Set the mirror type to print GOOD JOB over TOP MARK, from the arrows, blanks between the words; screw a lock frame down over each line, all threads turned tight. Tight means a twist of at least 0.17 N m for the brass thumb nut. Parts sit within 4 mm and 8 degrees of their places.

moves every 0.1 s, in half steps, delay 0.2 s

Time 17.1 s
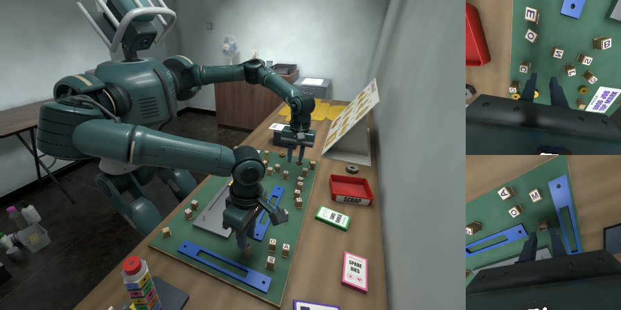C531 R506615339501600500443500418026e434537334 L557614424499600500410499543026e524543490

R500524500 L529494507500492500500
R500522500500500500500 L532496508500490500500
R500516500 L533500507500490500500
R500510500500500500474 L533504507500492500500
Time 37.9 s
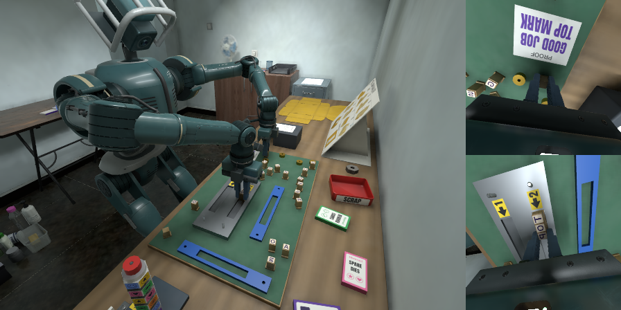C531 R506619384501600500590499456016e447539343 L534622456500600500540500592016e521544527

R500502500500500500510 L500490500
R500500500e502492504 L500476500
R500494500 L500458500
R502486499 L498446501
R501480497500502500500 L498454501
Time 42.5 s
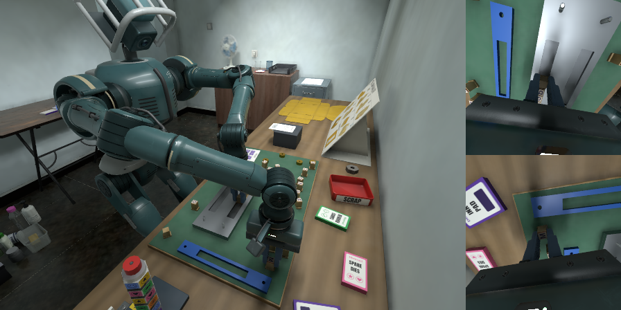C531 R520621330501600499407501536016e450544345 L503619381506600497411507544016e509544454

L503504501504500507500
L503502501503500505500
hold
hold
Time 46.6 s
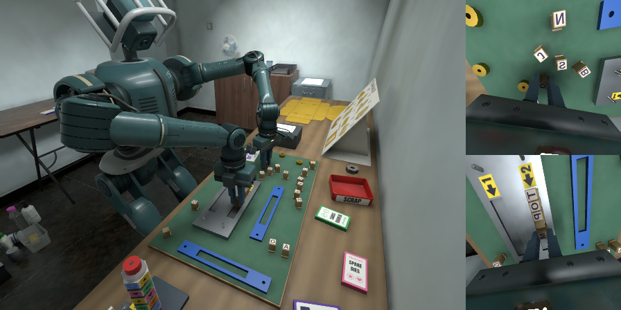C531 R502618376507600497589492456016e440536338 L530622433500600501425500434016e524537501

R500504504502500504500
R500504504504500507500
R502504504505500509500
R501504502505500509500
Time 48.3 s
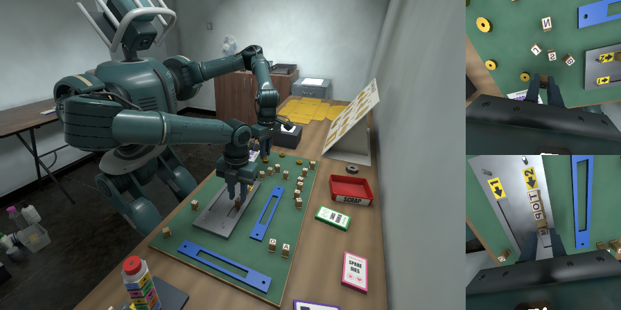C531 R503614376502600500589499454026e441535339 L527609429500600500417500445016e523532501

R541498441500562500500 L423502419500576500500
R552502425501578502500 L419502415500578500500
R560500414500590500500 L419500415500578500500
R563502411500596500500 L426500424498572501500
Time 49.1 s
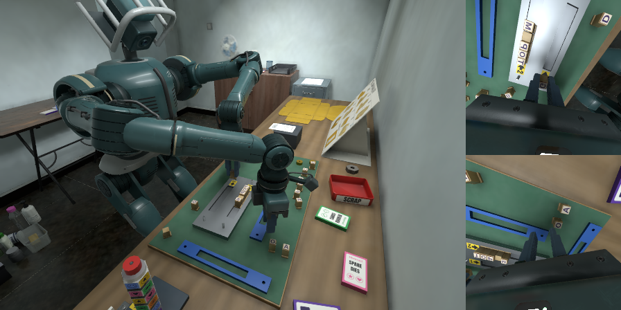C531 R524613345501600500494500400026e450542345 L496610399500600501408500540016e516535468

R521504472499530498500
R511502487499514498500
R503500496
R500500500
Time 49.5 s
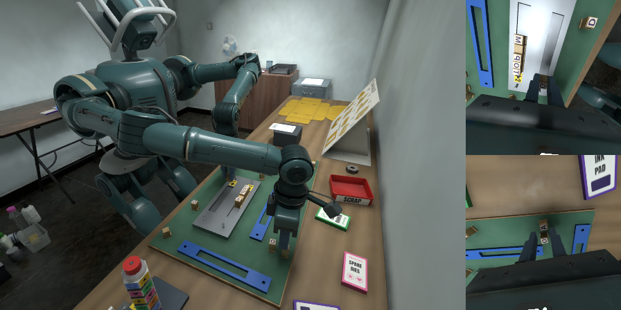C531 R529614337501600500468500405026e456546351 L495609397500600500411500545016e516535467

hold
hold
R500506500 L500506500501500497500
R500512500 L500512500499500494500
R500518500 L500522500496500493500
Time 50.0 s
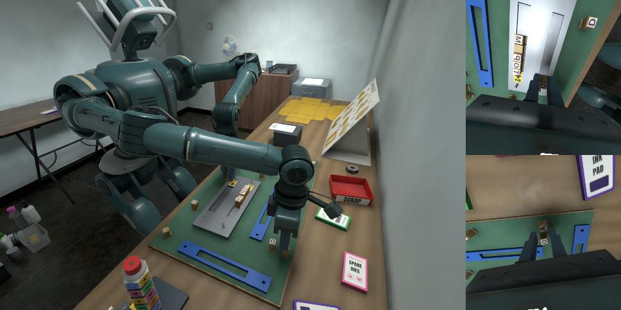C531 R529614337502600499468500405026e455547351 L495610397500600500411500545016e516535467

R502522499 L499528503496500493500
R502524499 L499528503497500495500e498502496
R500522500 L501522502498500496500
R498516501 L500516500
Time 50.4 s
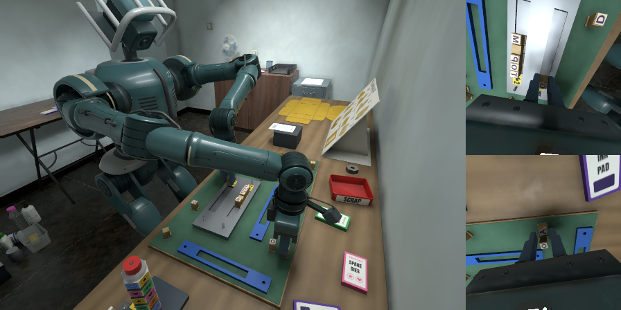C531 R529619337501600499468500405026e456549352 L495616398505600498411506545016e515536466

R500510500498500501474 L500512500
L498508501
hold
L497504504
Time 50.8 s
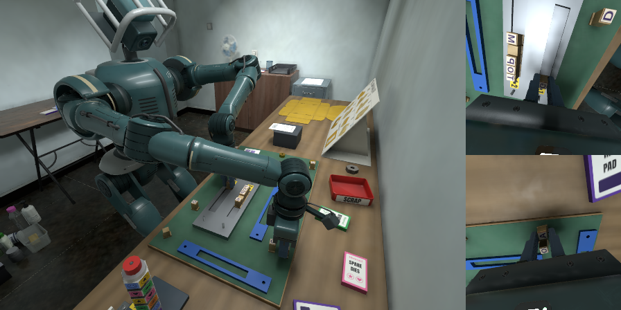C531 R529621337501600498468499405017e457551352 L495618398506600497411507545016e515537466

L496504505
L498506505503500505500
L502506504504500507500
L503506501505500509500
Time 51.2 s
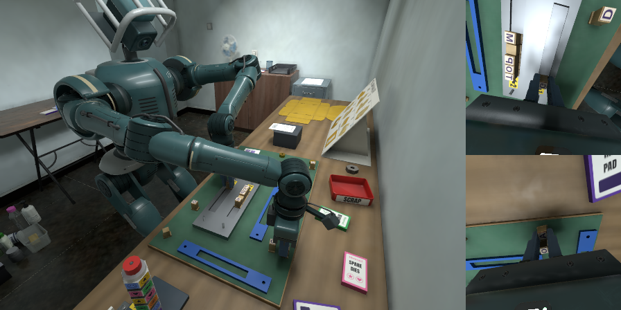C531 R529621337501600498468499405016e457551352 L494619398505600498411506545016e516538466

L503504501504500507500
hold
L503502501501500502500
hold
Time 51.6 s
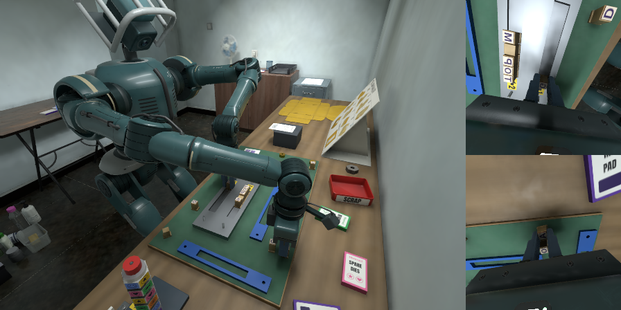C531 R529621337501600498468499405016e457551352 L495619398500600500411500545016e516539466

hold
R500490500 L501502502499500498510
R500478500 L501500502
R500458500 L501494502
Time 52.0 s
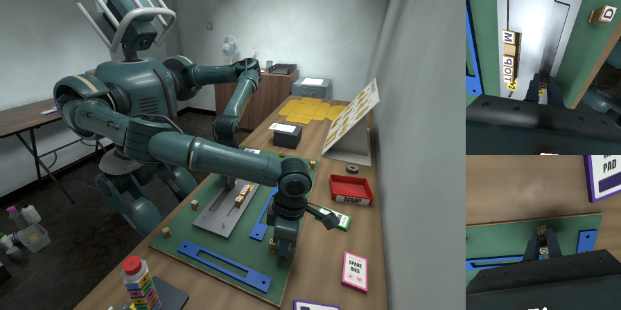C531 R529621337501600498468499405016e456550352 L495619398500600500411500545016e516540466

R499448503503498501500e497464499 L502486499500498500500
R493454508503490501500e491466491 L503476501500496500500
R486468517500480500500e479470479 L506472503500492500500
R471484534500460500500 L521476509500474500500
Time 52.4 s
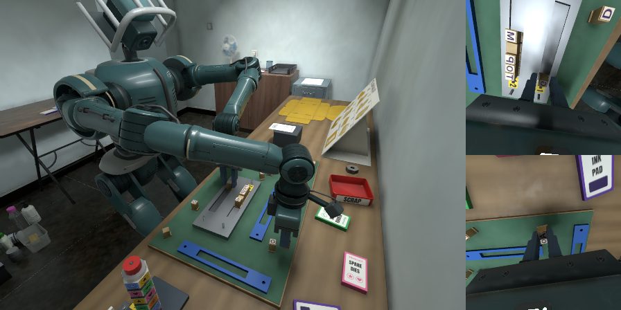C531 R529611338501600499471500404016e455544351 L495616399500600500410500543026e516538467

R457494551500440500500 L540484514500454500500
R445498567500422500500 L559492524500430500500
R437500576501410502500 L575498532500412500500
R433502581501406502500 L583500534500404500500
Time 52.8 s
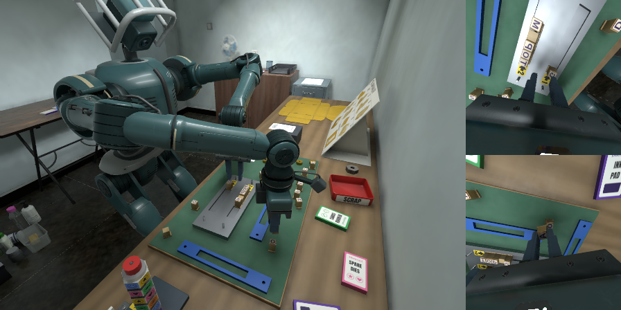C531 R520609348502600499514499401016e446537342 L504613402500600500401500510026e518535472

R434502580501406502500e467482477 L586500535500402500500e509490536
R439502572501414502500 L585500533500400500500
R449502560501428502500 L583500534500400500500
R464502543503450501500 L586500535500400500500
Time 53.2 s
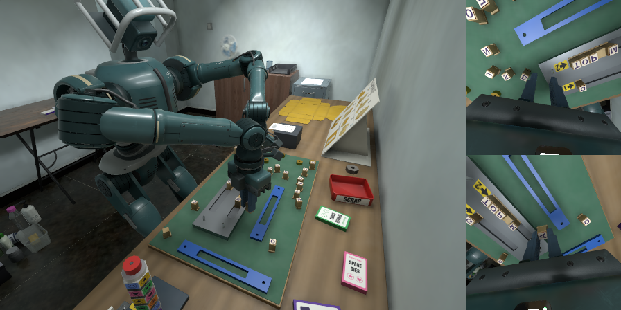C531 R506609366501600499575499433016e439534337 L522613409500600500420500440026e521534481

R481500527502470499500 L586500535500400500500
R491500512500486500500 L584502536500400500500
L584500536500400500500
L586500535502402499500
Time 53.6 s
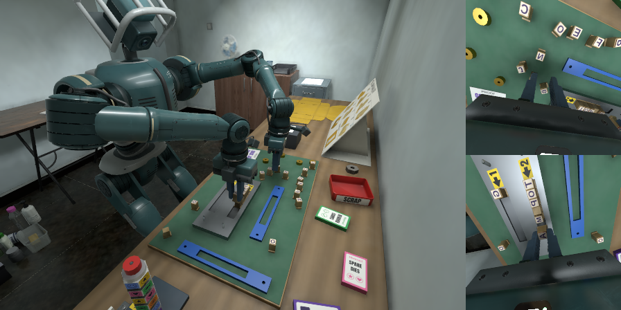C531 R501609372502600500590499456016e437534336 L541613417499600500485500401026e522535486

L586500535502400499500
L583502534500400500500e500508491
L583502534500402500500
L576504531499412498500
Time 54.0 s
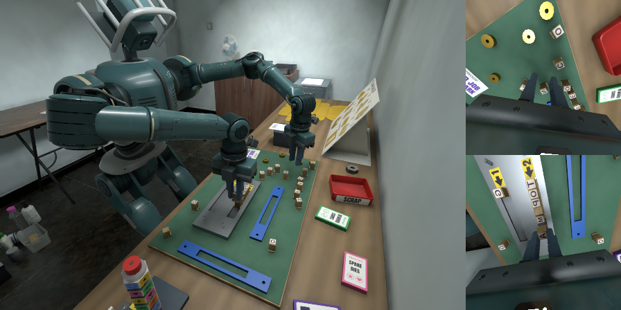C531 R501609372501600500590499456016e437533336 L560613424499600500558501419026e523537486

L565508526499424498500
L545506519500444500500
L527504512502466499500
L512502505502486499500
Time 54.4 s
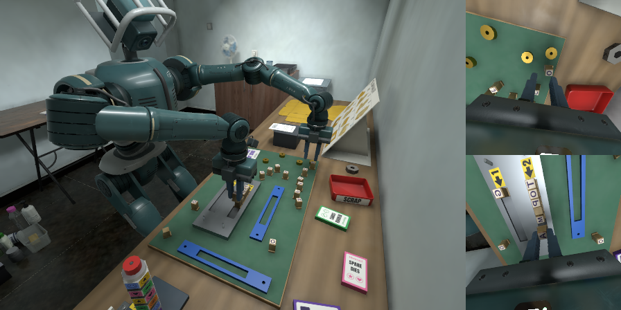C531 R501609373501600500590499456016e437534336 L575614430499600500593500464026e522542481

hold
hold
hold
hold
R500506500499500498500 L500504500500498500500
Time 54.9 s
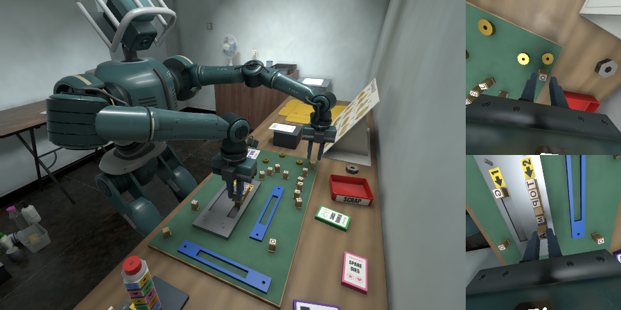C531 R501609372501600500590499456016e437534336 L576614430500600500595500470026e522543480

R499514498497500495500 L500510500500496500500
R497522499496500493500 L500518500500496500500
R499528503496500493500 L500524500
R501528502497500495500 L500526500
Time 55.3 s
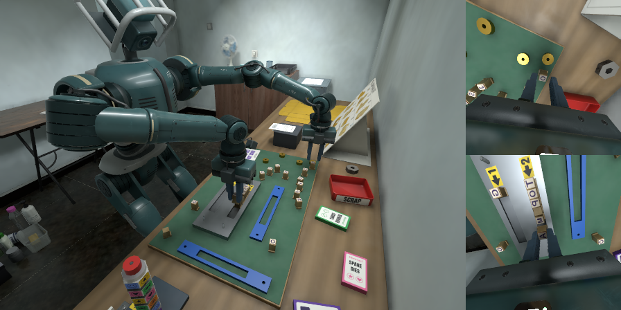C531 R500612372504600498590495456016e437534336 L576616430500600500596500472026e522545480

R501524502 L500522500
R501516502501500497500 L500516500
R500512500 L500510500500500500474
R497508499
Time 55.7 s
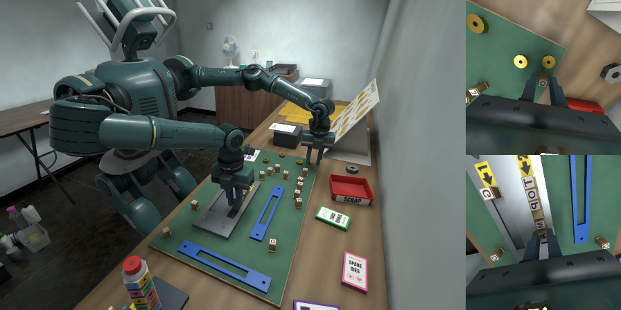C531 R501617373507600497589492456016e437537336 L576621430500600500596500472026e522547479

R496504502
R496504505
R494504506
R500504504502500504500
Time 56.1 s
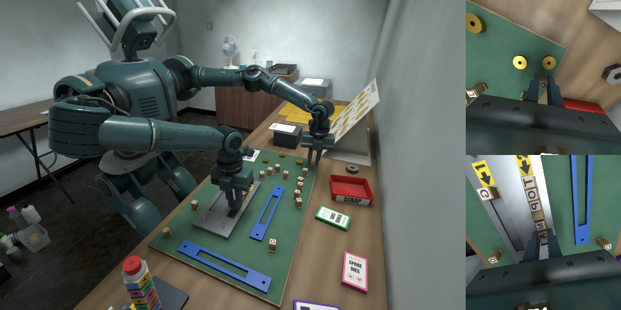C531 R500618373508600497589492456016e437537335 L576622430500600500596500472016e522548479

R500504504505500509500
R502506504505500509500
R501504502503500510500
R500502500
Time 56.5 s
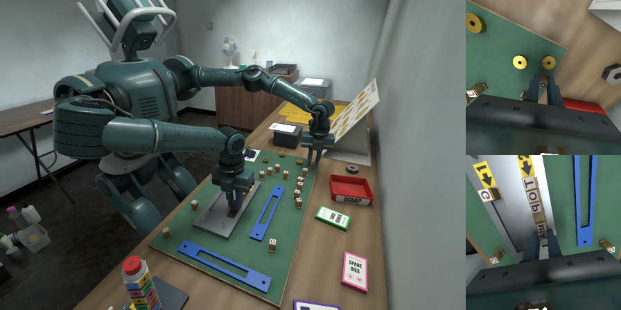C531 R501619374504600500590496456016e438538336 L576622430500600500596500472016e522548479

hold
hold
R500502500500500500510 L491490496500510500500
R500500500 L481478490500522500500
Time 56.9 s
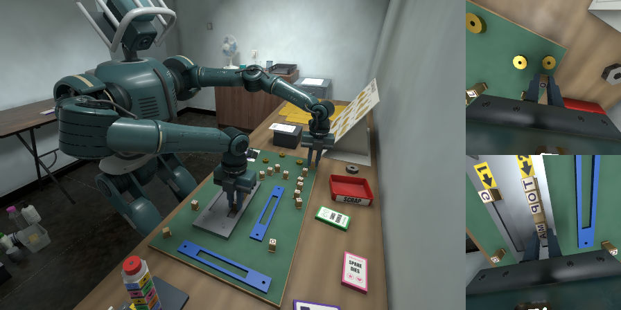C531 R501619374501600500590499456016e439538337 L576622430500600500596500472016e522548479

R500494500 L463458482500542500500
R502486499 L444446474500564500500
R503476496500502500500e496482500 L430452468500580500500
R505470493500510500500 L421470464500592500500
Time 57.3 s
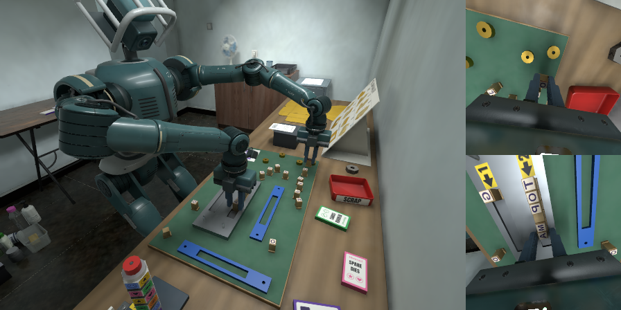C531 R501618374501600500590499456026e439538337 L568613427500600500582500443016e523539484

R515476478500528500500 L418486463501596502500
R526486460500550500500 L417494461501596502500
R540492444500572500500 L416500460500596500500
R548498430500590500500 L417500461500596500500
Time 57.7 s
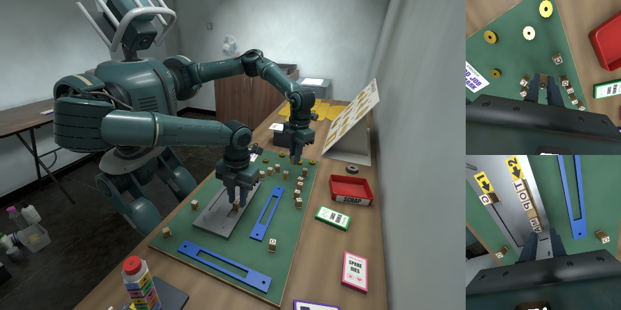C531 R504613368501600500578499438026e439535337 L550609419500600501524501403016e522534486

R551502424500598500500 L420500462500596500500e494492481
R553504423500598500500 L419500460501596502500e493496474
R550504429499592498500 L417500461501596502500e493502472
R541506438497580499500 L417502461498596501500e492502470
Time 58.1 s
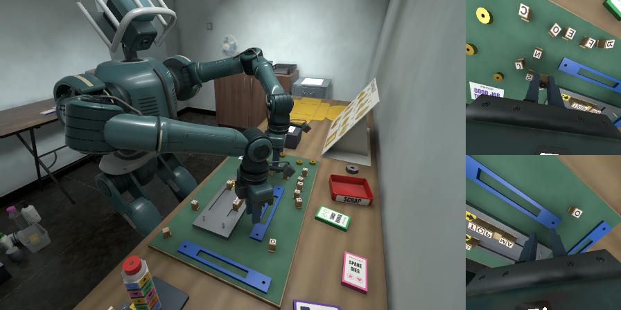C531 R515613352501600500518500402026e443538340 L532609410500600501453501412016e521532482

R529506457498556501500 L417502461498596501500
R519504473500534500500 L417500461500596500500
R509502488499516498500 L418500463500596500500
L420500462500594500500
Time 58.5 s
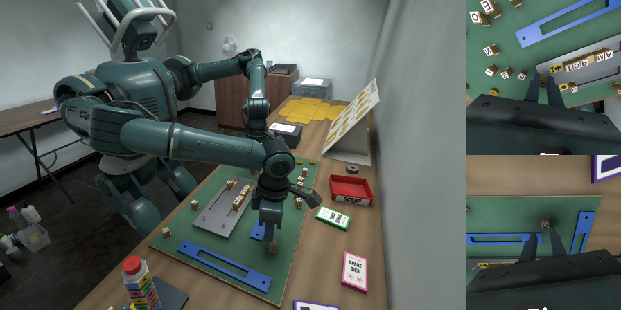C531 R522614342500600500472500404026e448541344 L513609402500600500406500467016e518533474

L427502467501584502500
L439502472501572502500
L456502479498552501500
L473500488498530501500
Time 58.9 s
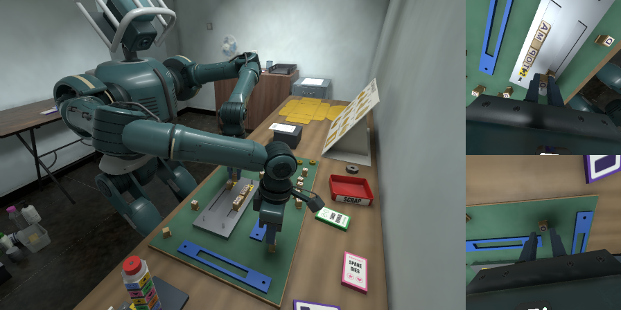C531 R522614341501600499470499405026e448541344 L497609395500600501405499531016e515535466

R500500500 L488500495500514500500
hold
hold
hold
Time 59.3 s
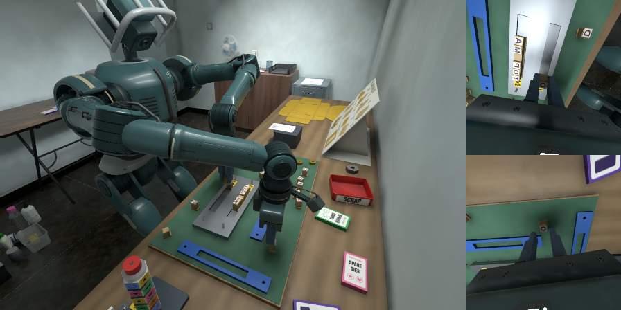C531 R522614341501600499470499405026e448541344 L493609393500600500411500545016e514536463

hold
R500506500 L501506502499500498500
R499512498 L501514502497500495500
R499518498 L501522502496500493500
R500522500 L499528503496500493500
R500526500 L498528501497500495500
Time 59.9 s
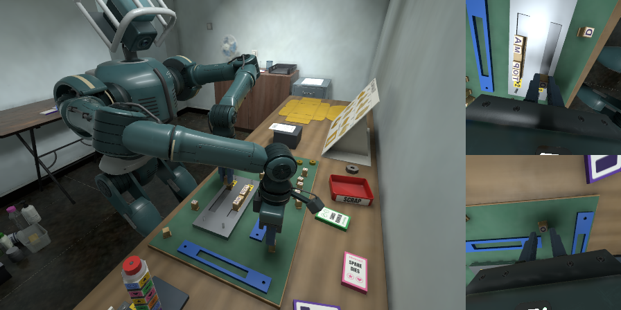C531 R522616341501600499470499405026e448543344 L493611394502600499411503545016e514536464

R500524500 L500522500498500496500
R500516500 L501516502
R500508500500500500474 L500512500e497498495
R500504500 L498508501e497498495
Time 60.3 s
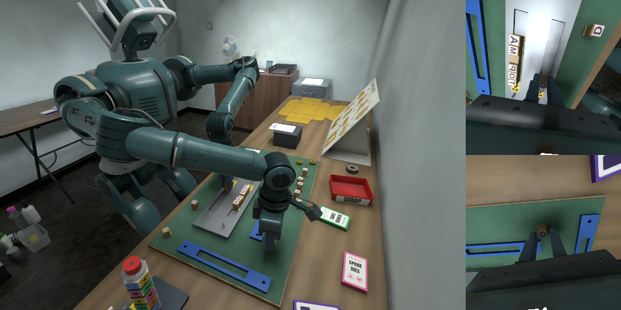C531 R522621341501600499470499405026e449545344 L493617394506600497411506545016e514538463

L496504502
L496504505500500500500
L496506505
L499506503502500504500
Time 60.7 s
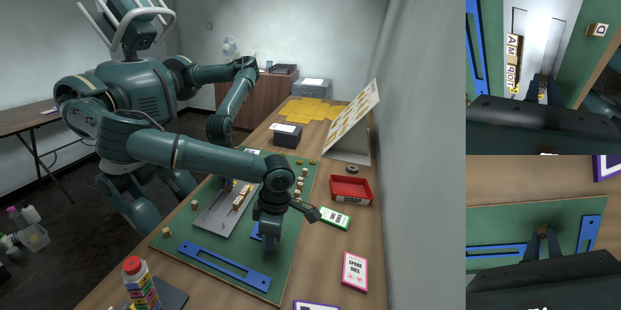C531 R522621341501600499470499405016e449545344 L493618394506600497411507545016e514538463

L501504502504500507500
L503504501505500509500
L503504501505500509500
L503504501
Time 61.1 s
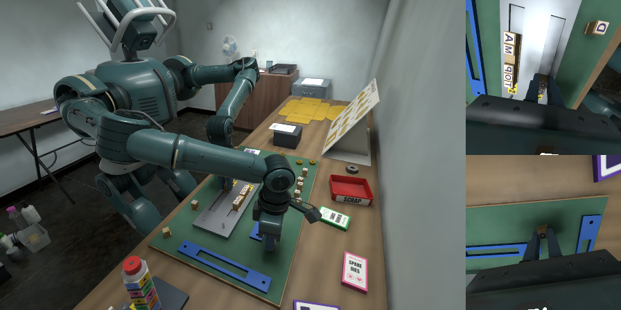C531 R522621341501600499470499405016e449545344 L493619395503600499411503545016e514539463

hold
hold
R500490500 L503502501500500500510
R500476500 L503500501
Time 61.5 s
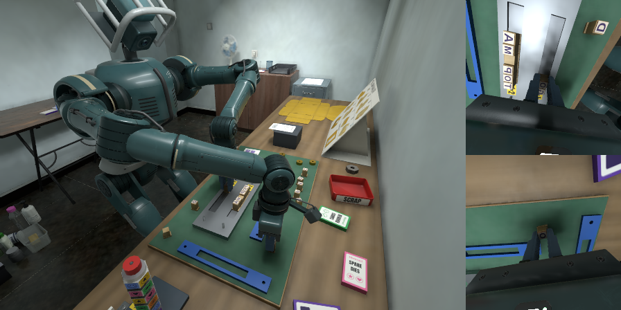C531 R522621341501600499470499405016e449545344 L493619395500600500411500545016e514540463

R502456499 L502494499
R498446501500498500500 L500488500
R492452511500490500500e491464496 L500478500
R483470528500478500500 L498472505
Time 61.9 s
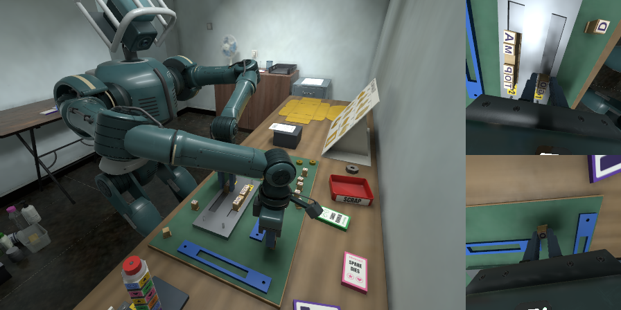C531 R522614341501600499470499404016e448541343 L493619395500600500411499545026e515540463

R469484551500458500500 L493474520
R454496574501438502500 L487480539
R441500592501422502500 L480488563
R435500605501414502500 L473496583
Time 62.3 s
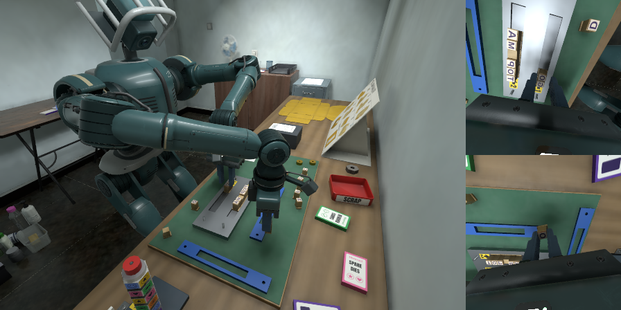C531 R517609350501600499495499400016e443535340 L492613398500600500411500545026e516535467

R432500608500410500500 L468500600
R434500607501410502500 L466500603
R440502597501418502500e504488507 L470500594
R448502584501430502500e508488510 L475502578
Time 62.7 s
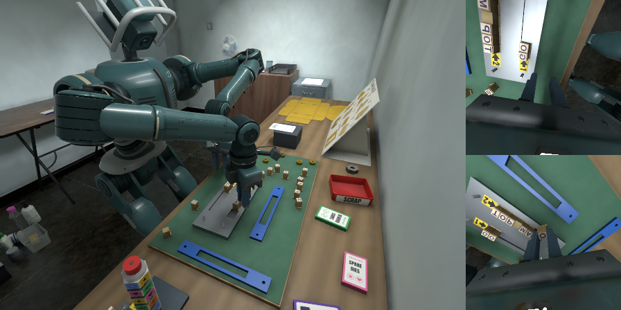C531 R502609373501600499557499418016e439532338 L486612418500600500411500545026e521531482

R464502559501450502500e509496509 L482502554
R479500537503470501500e505496504 L490500531
R490502515503486501500e504502503 L496500514
R497502504500496500500
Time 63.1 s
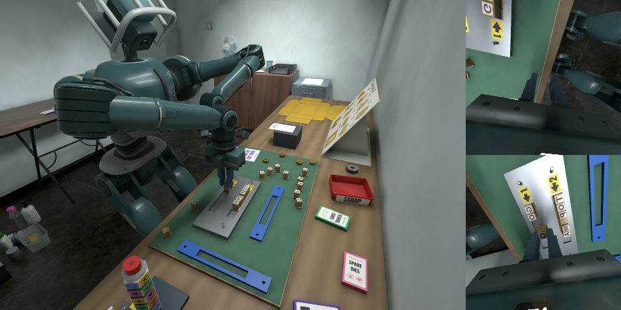C531 R493609389501600500588499453016e440530340 L482612433500600500411500545026e522530491

hold
R500500500
hold
L500500500
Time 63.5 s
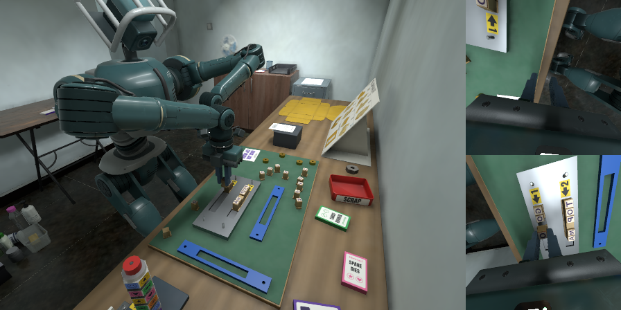C531 R492609390501600500590499456016e441530340 L481612434500600500411499545026e522530491

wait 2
R500506500498500496500
R499512498497500495500
R500520500496500493500
R498528501496500493500
R499528503497500495500
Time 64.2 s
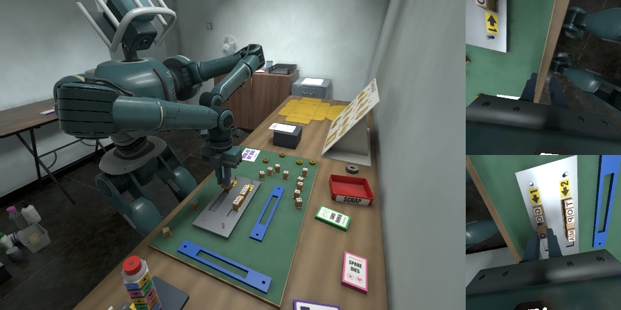C531 R492611390504600499590496456016e441531340 L481612434500600500411499545026e522530491

R501524502
R501518502
R500512500
R498506501
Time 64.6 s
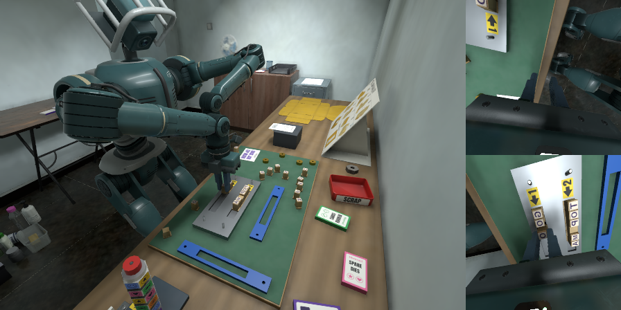C531 R492617390507600497590493456016e442533340 L481612434500600500411499545026e522530491

R496504502
R496504505500500500500
R494506506
R499504503502500504500
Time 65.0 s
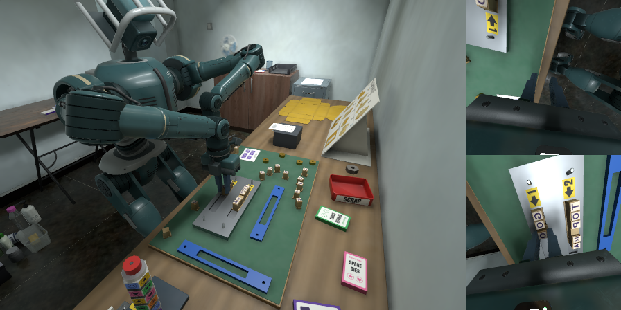C531 R492617391507600497590492456016e442534340 L481612434500600500411499545026e522530491

R500504504505500509500
R502506504505500509500
R501506502504500507500
R500504500503500505500
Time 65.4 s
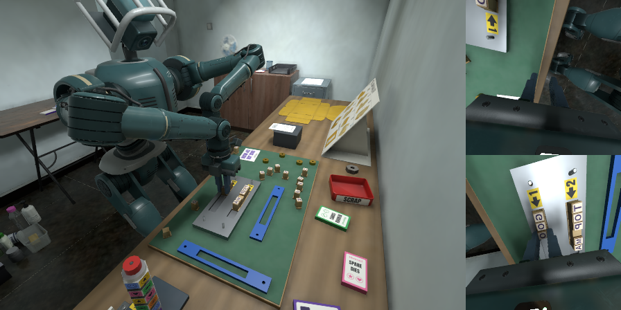C531 R492619391504600499590496456016e443535340 L481612434500600500411499545026e522530491

hold
hold
R500502500500500500510
R499500498
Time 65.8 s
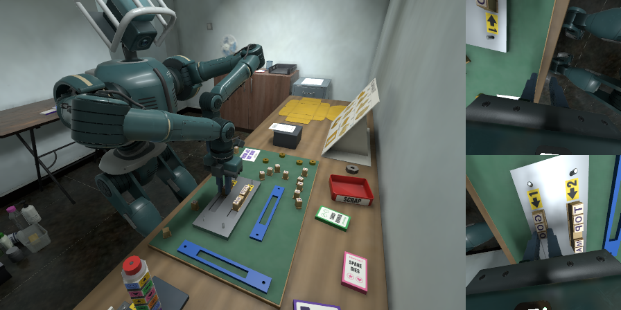C531 R492619391501600500590499456016e443536340 L481612434500600500411499545026e522530491

R496496489
R493490474 L499500498
R486478450 L497500486
R480472427e441482464 L492500470
R475474404 L486500441500498500500e487498439
